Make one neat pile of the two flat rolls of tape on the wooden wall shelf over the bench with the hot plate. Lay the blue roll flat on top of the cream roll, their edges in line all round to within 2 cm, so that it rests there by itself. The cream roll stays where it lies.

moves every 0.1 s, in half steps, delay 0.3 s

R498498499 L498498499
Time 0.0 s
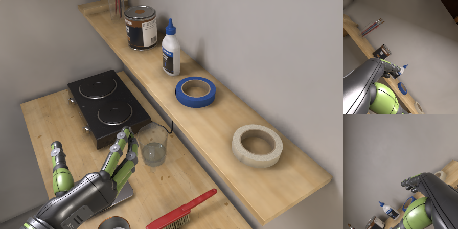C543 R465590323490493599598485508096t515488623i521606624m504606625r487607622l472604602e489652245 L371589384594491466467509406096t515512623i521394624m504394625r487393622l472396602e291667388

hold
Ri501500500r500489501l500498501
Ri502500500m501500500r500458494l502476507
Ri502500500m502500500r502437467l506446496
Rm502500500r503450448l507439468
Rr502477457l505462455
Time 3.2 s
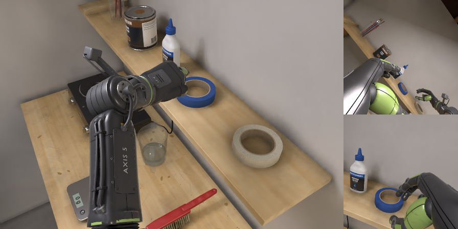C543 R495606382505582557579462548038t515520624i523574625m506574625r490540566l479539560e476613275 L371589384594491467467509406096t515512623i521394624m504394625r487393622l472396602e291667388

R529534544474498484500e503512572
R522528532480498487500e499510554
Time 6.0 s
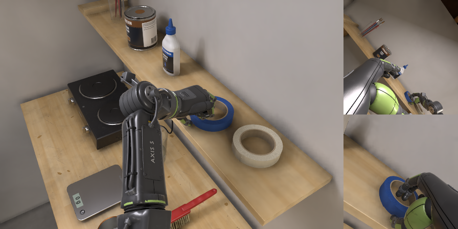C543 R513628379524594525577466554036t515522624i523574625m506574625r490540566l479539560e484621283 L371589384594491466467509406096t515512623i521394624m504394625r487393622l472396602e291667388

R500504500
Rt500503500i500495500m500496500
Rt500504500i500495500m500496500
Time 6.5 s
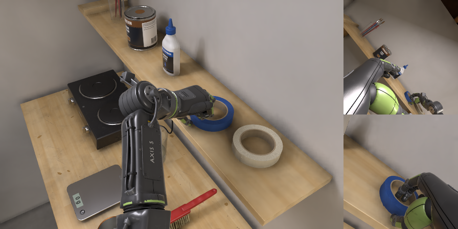C543 R513628379524594524577466554030t515525625i523569625m506570625r490540566l479539560e484621283 L371589384594491466467509406096t515512623i521394624m504394625r487393622l472396602e291667388

R501502498t500503500i500495500m500496500
Rt500499500i500499500m500496500
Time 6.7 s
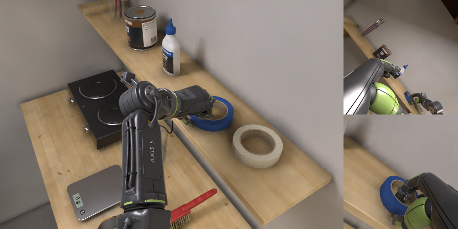C543 R513629380524594524577466554025t515527624i523567625m506568625r490540566l479539560e484621283 L371589384594491467467509406096t515512623i521394624m504394625r487393622l472396602e291667388

Rm500496500
Rm500496500
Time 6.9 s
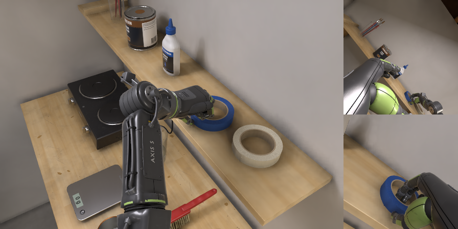C543 R513629380524594524577466554021t515529624i524564626m506566625r490540566l479539560e484621283 L371589384594491466467509406096t515512623i521394624m504394625r487393622l472396602e291667388

Rm500496500
Rm500496500
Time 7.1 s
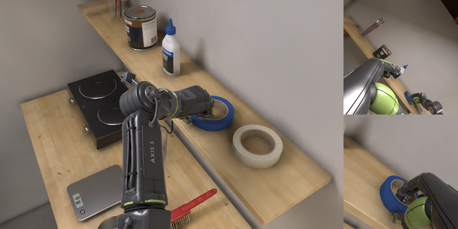C543 R513629380524594524577466554020t516529624i524564626m506564625r490540566l479539560e484621283 L371589384594491466467509406096t515512623i521394624m504394625r487393622l472396602e291667388

Rt499500500i500498500m501500500
Rt500509498i499494498m500497498r500500499l500500499
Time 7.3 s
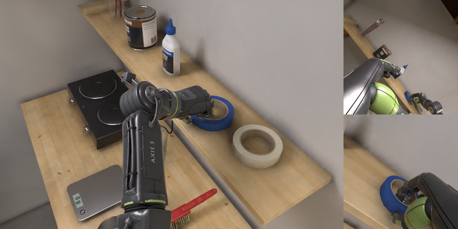C543 R513629380524594524577466554019t516529624i524564626m506560625r490540566l479539560e484621283 L371589384594491466467509406096t515512623i521394624m504394625r487393622l472396602e291667388

Rt501517495i499491497m500493496r500500497l501500497
Rt502522493i499489496m499490495
Rr500500497l501501497
Rm499490496r500500497l501500497
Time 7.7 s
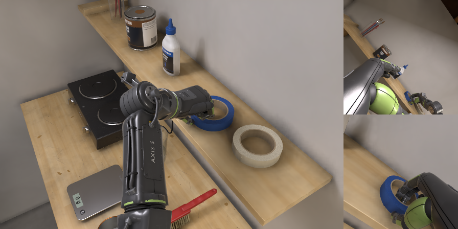C543 R513629380524594524577466554018t516528624i524564626m506560625r490540566l479539560e484621283 L371589384594491466467509406096t515512623i521394624m504394625r487393622l472396602e291667388

Rl500500498
Rr500500497l500500498
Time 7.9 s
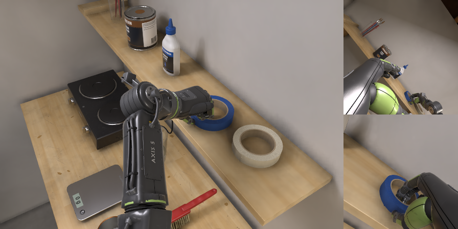C543 R513629380524594524577466554015t515531624i523562625m507559625r490540564l479539558e484621283 L371589384594491466467509406096t515512623i521394624m504394625r487393622l472396602e291667388

hold
R498492499r500501497l500501498
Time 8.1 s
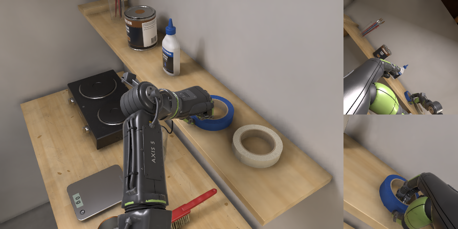C543 R513629380524594524577466554014t516531624i524562625m506559625r490540562l479540556e484621283 L371589384594491466467509406096t515512623i521394624m504394625r487393622l472396602e291667388

R499480497
R500462496501504498500
